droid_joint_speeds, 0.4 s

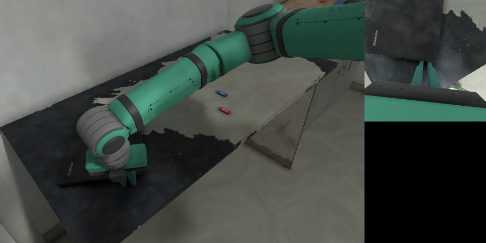R joints -25 74 -105 99 54 -89 -58, 308 543 759, 34 5 -94, 14 -99 0, 14. Camera -153 361 1329, 78 5 -62, 3 -100 -4

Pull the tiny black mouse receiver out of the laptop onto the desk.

[-0.03, -0.02, 0.00, 0.04, -0.01, -0.04, 0.06, 1.00]
